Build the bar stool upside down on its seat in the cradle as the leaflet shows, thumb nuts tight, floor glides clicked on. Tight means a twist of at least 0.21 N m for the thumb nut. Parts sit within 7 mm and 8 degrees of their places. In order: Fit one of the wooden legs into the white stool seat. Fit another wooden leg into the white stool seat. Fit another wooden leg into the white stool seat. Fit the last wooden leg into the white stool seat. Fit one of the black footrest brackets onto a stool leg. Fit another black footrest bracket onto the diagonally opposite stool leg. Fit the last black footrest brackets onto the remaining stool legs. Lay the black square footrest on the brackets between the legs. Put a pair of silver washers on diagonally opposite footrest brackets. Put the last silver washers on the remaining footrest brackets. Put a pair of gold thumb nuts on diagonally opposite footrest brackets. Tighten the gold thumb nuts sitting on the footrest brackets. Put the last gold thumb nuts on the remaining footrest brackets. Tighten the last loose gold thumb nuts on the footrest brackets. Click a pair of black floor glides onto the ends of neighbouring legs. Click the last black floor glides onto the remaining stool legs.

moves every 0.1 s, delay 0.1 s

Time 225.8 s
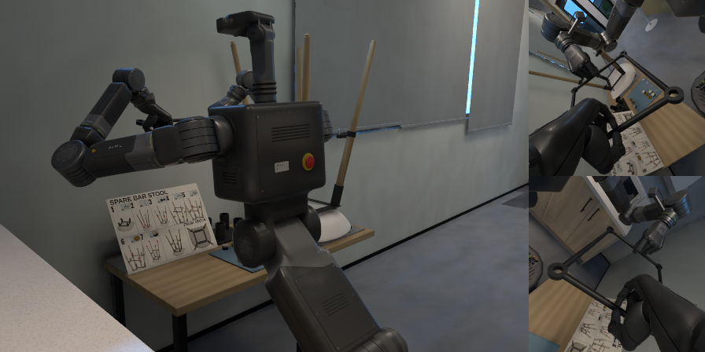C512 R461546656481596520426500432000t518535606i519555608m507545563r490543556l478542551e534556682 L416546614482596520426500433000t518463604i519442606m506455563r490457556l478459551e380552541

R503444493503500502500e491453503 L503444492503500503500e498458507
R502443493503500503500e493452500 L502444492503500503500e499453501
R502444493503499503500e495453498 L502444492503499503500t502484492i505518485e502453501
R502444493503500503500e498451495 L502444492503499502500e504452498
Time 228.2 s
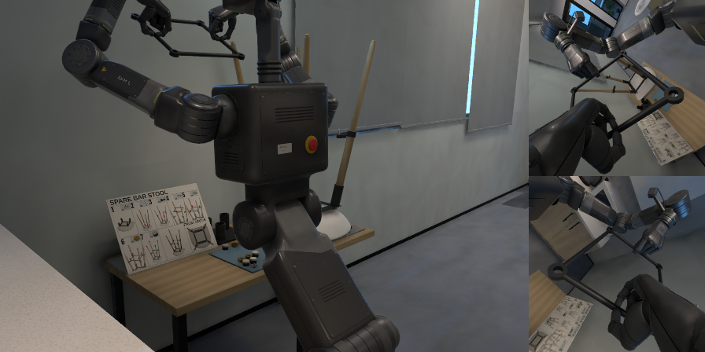C512 R463468649471591531427500432000t518535606i519555608m507545563r490543556l478542551e523490672 L418469607471591531427500432000t518463604i519442606m506455563r490457556l478459551e390490548

R500476500e498479497 L500476499e503479503
R501477499e498480498 L501476499e503480503
R502477499e497481498 L501477499t502485493i505519484e502480503
R501476499e496480498 L501477499e502480504
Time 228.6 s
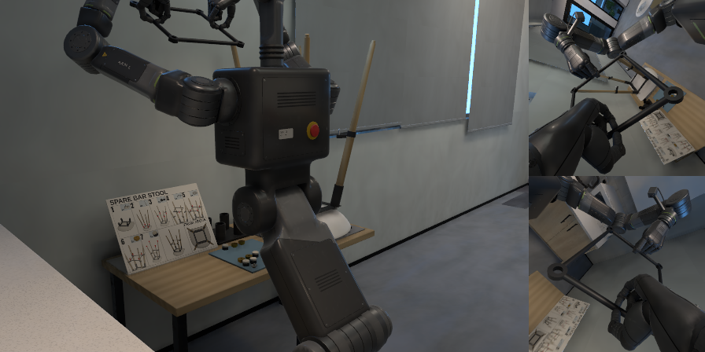C512 R462459649471591531427500432000t518535606i519555608m507545563r490543556l478542551e522481671 L418459607471591531427500432000t518463604i519442606m506455563r490457556l478459551e392481549

R501477500i506478480e496481498 L500478499e502481504
R501482500e496485500 L500481499e501484504
R501488499e496491501 L500488499e500490505
Re497497501 L501494499e499497504
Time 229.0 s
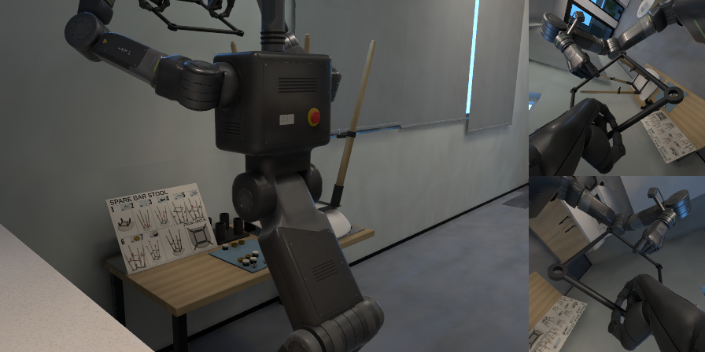C512 R462451650471591531427500432000t518535606i519555608m507545563r490543556l478542551e520474671 L418451608471591531427500432000t518463605i519442606m506455563r490457556l478459551e392474550

hold
hold
hold
hold
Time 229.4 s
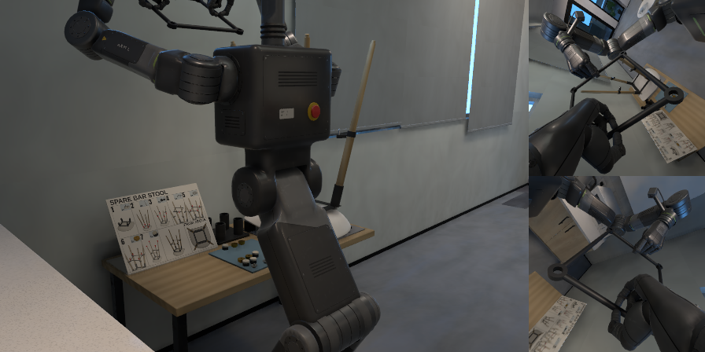C512 R462450650471591531427500432000t518535606i519555608m507545563r490543556l478542551e519473671 L417451608471591531427500432000t518463605i519442606m506455563r490457556l478459551e392473552

R501498499
B497497500
B492490500
R504498499 B484481500
